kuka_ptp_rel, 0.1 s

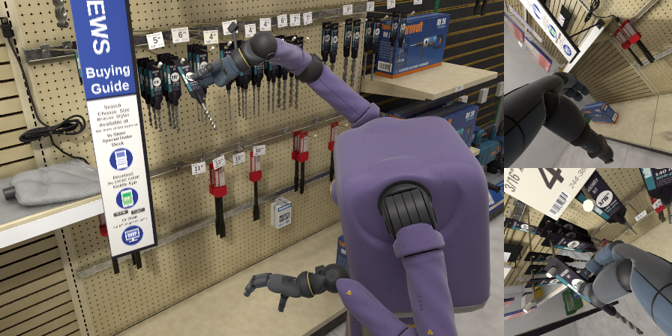R joints 142 9 -86 70 -104 77 -1, 644 9 1302, 76 64 -12, 40 -61 -69, 0, tips 17 32 104, 26 45 106, 7 45 106. L joints -10 39 -17 144 -20 -56 50, 433 248 777, 51 0 -86, -86 1 -51, 83, tips 17 11 104, 26 -92 107, 7 -92 107. Torso joints 214. Camera 336 1144 1613, 12 -89 -45, -99 -13 -2

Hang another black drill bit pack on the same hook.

R: PTP_REL {A1 0.17, A2 -0.40, A3 -0.15, A4 -0.38, A5 0.07, A6 0.50, A7 0.18}
